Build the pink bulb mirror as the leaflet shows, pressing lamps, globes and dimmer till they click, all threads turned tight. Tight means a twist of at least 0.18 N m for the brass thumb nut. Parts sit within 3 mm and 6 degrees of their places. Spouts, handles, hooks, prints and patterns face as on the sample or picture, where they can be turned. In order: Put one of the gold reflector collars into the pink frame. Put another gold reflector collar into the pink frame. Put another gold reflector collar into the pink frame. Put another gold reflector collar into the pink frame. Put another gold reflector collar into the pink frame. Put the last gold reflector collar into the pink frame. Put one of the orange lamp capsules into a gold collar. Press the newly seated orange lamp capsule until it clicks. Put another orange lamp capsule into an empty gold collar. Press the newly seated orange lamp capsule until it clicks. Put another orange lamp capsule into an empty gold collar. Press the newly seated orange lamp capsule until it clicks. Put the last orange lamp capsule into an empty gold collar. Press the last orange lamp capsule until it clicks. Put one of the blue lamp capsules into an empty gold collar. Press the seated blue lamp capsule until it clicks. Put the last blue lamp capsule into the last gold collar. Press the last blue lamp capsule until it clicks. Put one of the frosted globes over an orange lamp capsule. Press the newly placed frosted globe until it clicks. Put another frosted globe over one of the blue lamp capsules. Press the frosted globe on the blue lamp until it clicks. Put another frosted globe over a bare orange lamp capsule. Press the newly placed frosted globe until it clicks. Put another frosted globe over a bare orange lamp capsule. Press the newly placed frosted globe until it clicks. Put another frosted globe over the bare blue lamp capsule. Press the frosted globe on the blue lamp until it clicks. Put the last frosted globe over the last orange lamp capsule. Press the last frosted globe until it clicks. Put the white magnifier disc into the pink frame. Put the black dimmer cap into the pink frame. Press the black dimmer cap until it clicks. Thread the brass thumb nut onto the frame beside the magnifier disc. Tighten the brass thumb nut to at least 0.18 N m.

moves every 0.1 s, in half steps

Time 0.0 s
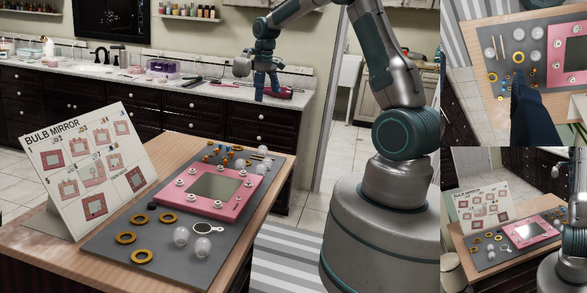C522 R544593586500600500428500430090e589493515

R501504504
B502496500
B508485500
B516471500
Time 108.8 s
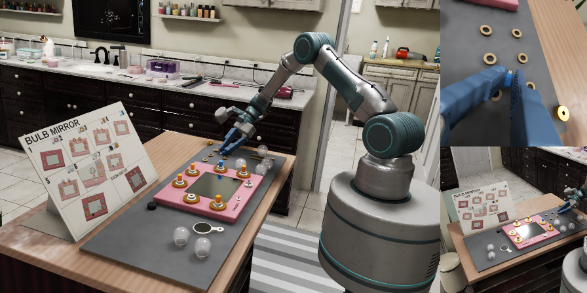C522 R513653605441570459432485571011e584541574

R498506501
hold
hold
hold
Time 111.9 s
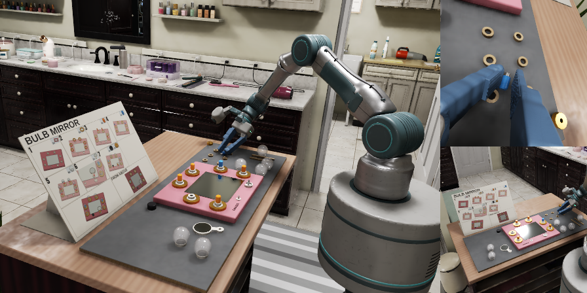C522 R512652604444570455427485566017e583543574

R500500497
hold
hold
hold
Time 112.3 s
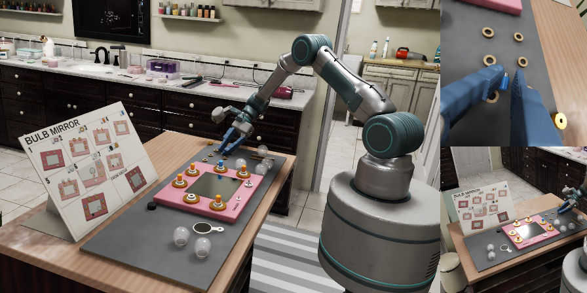C522 R512652604444570455427485566017e583543574

hold
hold
hold
R502502496500498500500
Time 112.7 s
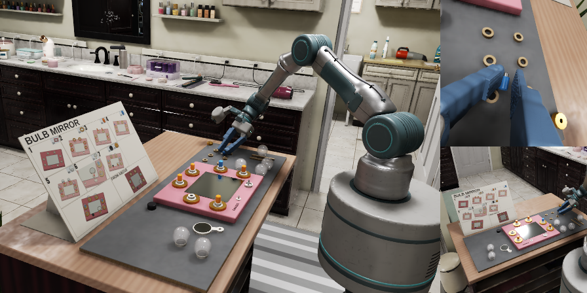C522 R512652604444570455427485566017e583543574

R503502495500496500500
R502502493
R501502492
hold
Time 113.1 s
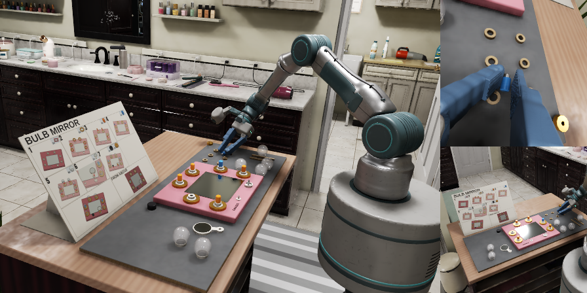C522 R512653603445570454426485565017e583543574

R500502494
R500504497
R500506497
R500506497
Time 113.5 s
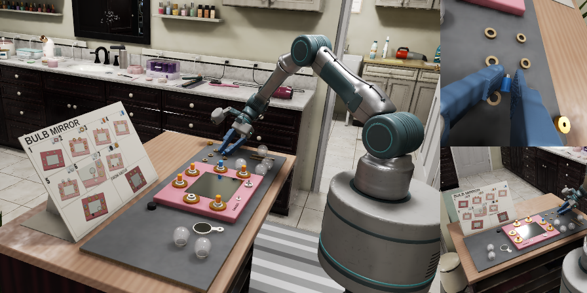C522 R512653602445570454426485565017e583543574

R500504497
hold
hold
hold
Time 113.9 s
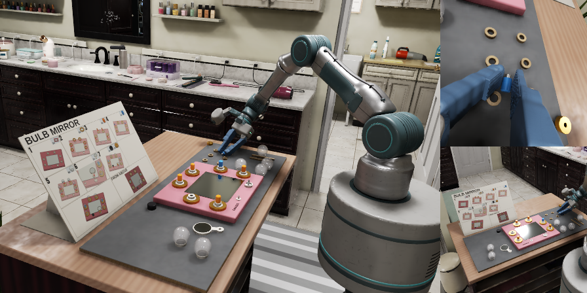C522 R512654602445570454426485565017e583544574

R502502499503500500494
hold
hold
hold
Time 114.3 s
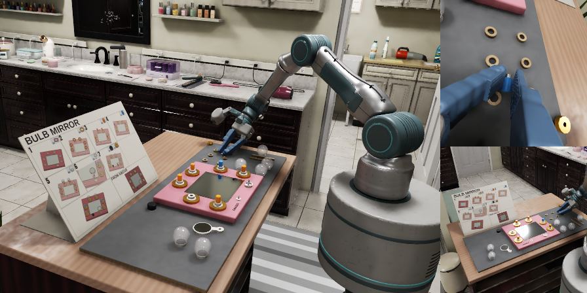C522 R512654602445570454426484565014e583543574

hold
hold
R500502497500500500496
R500500497
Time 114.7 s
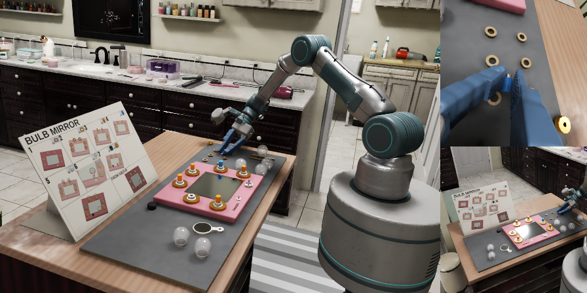C522 R512654602445570454426484565013e583543574

R500492497
R500482497
R500466497
R500460497
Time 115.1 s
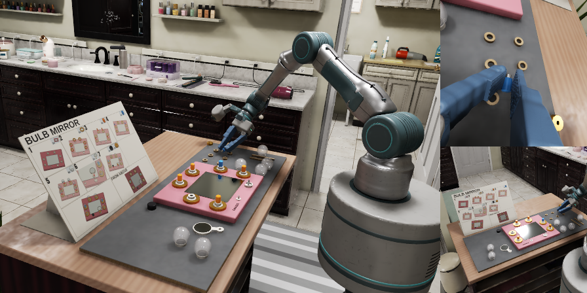C522 R512649603445570455426484565013e584541573

R500470497
hold
hold
hold
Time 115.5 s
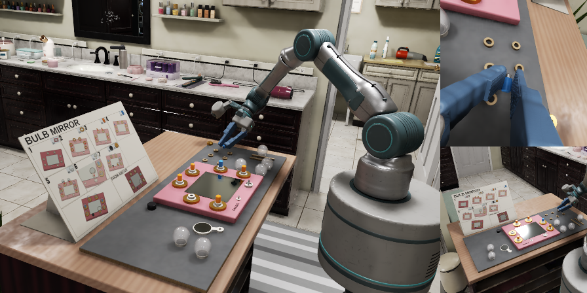C522 R512646602445570454426484565013e584539572

R491518492
R483532486
R484536487
R493526495
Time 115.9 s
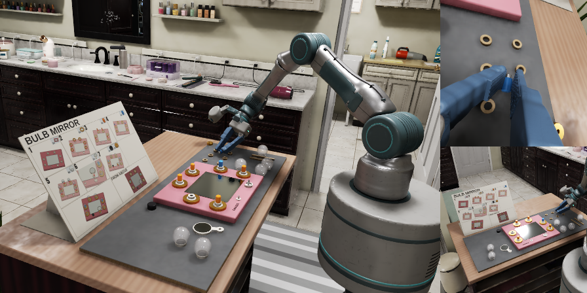C522 R509652601445570454426484565013e582542572

R502516499
R502512499
hold
hold
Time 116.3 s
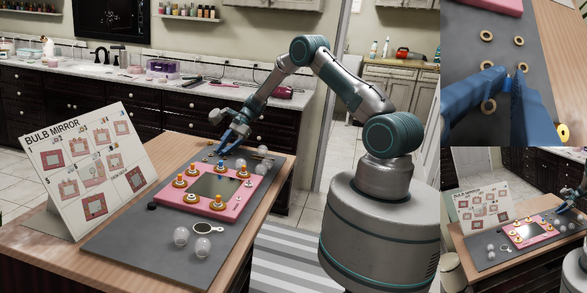C522 R509654601445570454426484565013e581543573

hold
R500500497500500500510
R502500499500500500503
hold
hold
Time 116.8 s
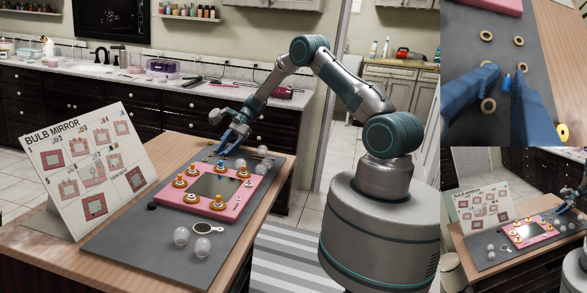C522 R509653601445570454426484565023e581543573

hold
hold
hold
hold
R504500502489498509500
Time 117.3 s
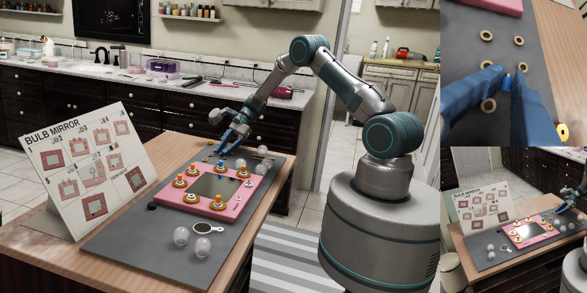C522 R509653601445569454426484565016e581543573

R507498505482496516500
R508500506485496513500
R503500500
hold
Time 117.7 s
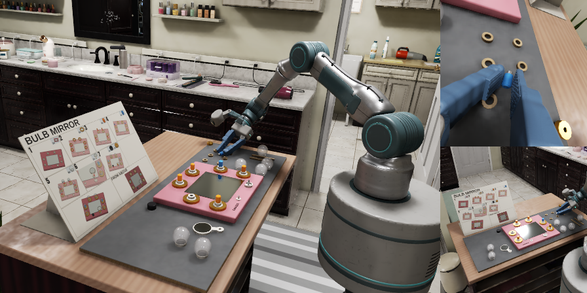C522 R510653602441561447426484565016e583549577

hold
hold
R502502499500500500494
hold
hold
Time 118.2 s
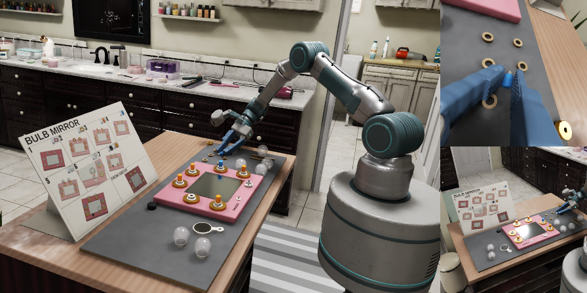C522 R510653602441561447426484565014e583549577

R500502497500500500495
hold
hold
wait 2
R499490493
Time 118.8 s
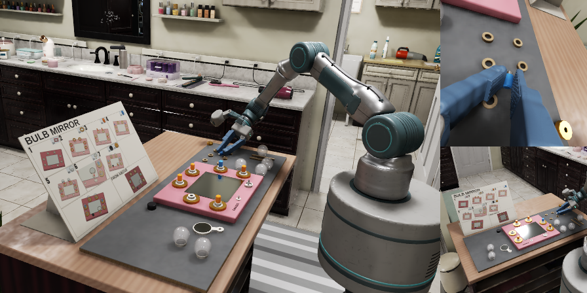C522 R510653602441561447426485565013e583549577

R498478489
R496464474503498500500
R495458460505498496500
R490456448512496492500
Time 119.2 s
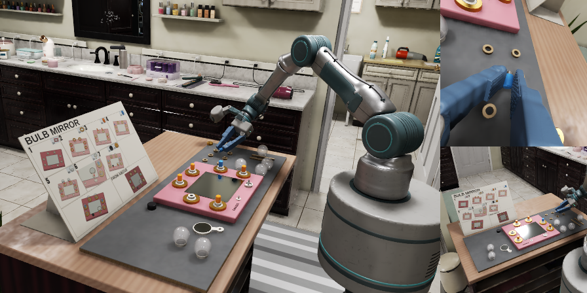C522 R509647598442562448425484564013e583542573

R486462438518492487500
R487470432524490482500
R488478431529490478500
R488482428531488478500
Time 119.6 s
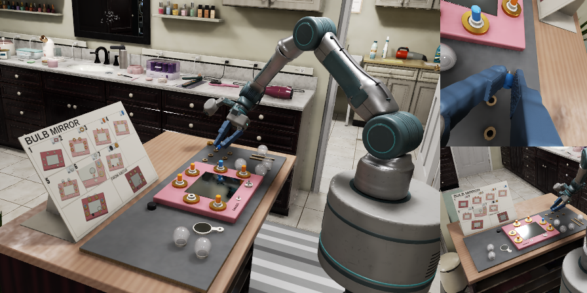C522 R507640585453576456420483557013e580527559

R487486424533488480500
R485488418533488480500
R484488414531488481500
R483490412533488483500
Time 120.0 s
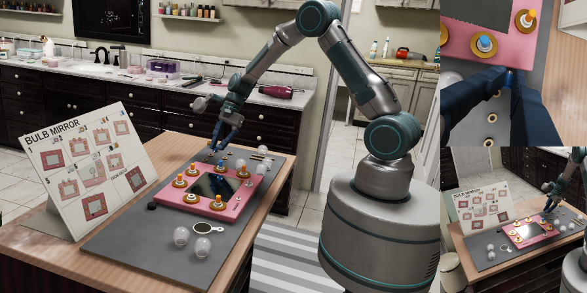C522 R504637569468590472413483546013e577515542

R484492411533490483500
R483494409534490484500
R483494409534488484500
R484496408534488484500
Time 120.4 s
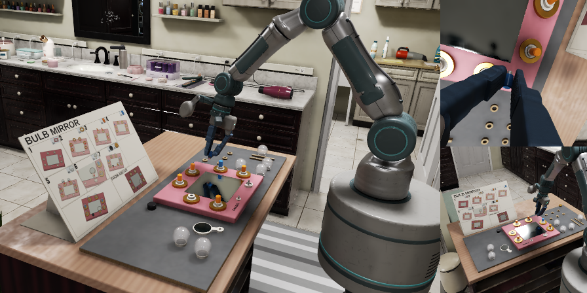C522 R500636550480598492407484534013e575509524

R486498410534490484500
R484500411535490486500
R484500414535490486500
R484502416535490488500
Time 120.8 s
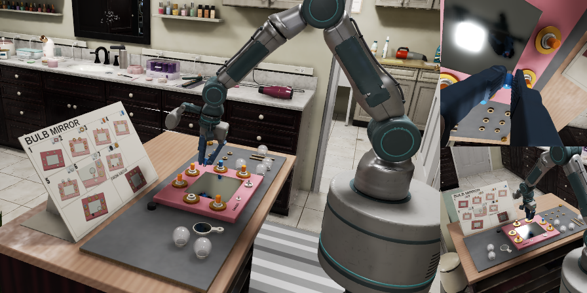C522 R496635531491598516403487523013e570508508

R485502421535490488500
R485504424536488490500
R484504426536488490500
R488506431535490491500
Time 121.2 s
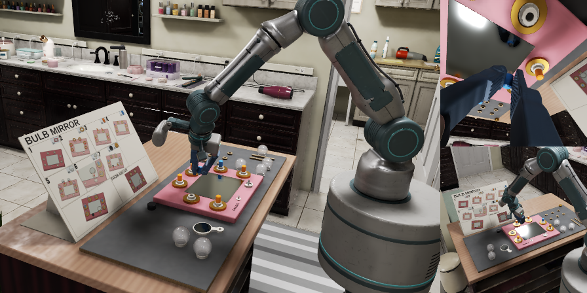C522 R492636515496592540401491512013e564513493

R489508435535490491500
R489516438532490494500
R488524437525492495500
R491524447516496497500
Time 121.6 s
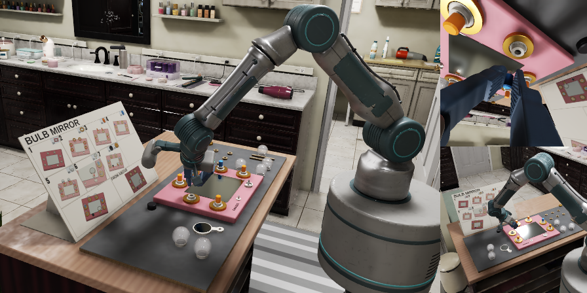C522 R489639502498581559400494503013e557521479

R493522458507498499500
R497514479
hold
hold
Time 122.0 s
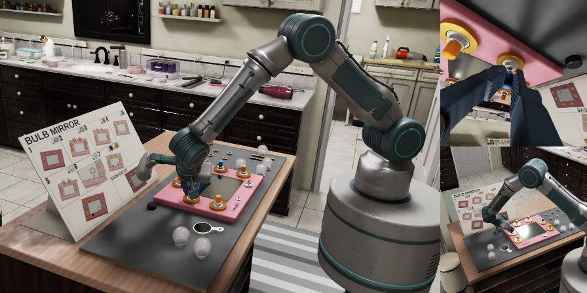C522 R488642496497579562400495502013e555525475

hold
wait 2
R504500502
hold
R504500502
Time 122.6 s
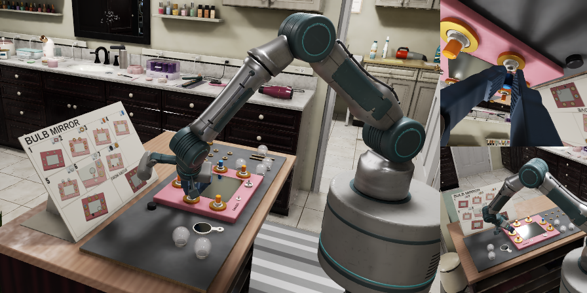C522 R488641497497579561400495502013e555525475

hold
hold
R503502500
R503508503
R503512503
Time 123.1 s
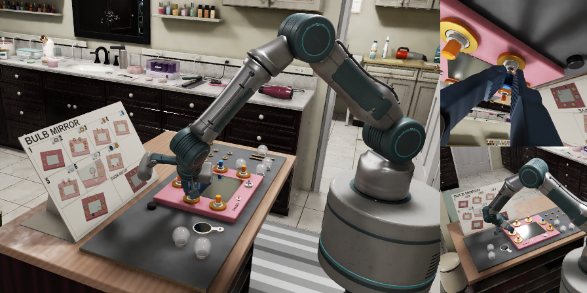C522 R488642497497579561400495502013e554525475

R503510503
R503508500
R503508500
R503508500
